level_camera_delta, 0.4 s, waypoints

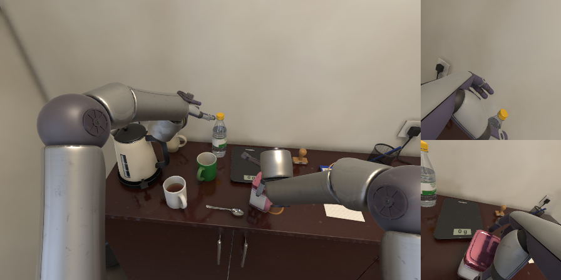R 197 612 536, -13 98 12, 64 -1 77, 60, tips 16 -5 136, 28 107 139, 6 35 92, -11 30 84. L -24 442 725, 73 46 50, 57 0 -83, 80, tips 17 -3 137, 27 -100 138, 6 -100 138, -16 -100 134. Camera 726, 0 62 78, 100 0 0

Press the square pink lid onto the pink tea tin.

R501458492500500500499t499500500i500500500m500501506r500501504 L500500500500500500501t500500500i500500500m500500500r500500500
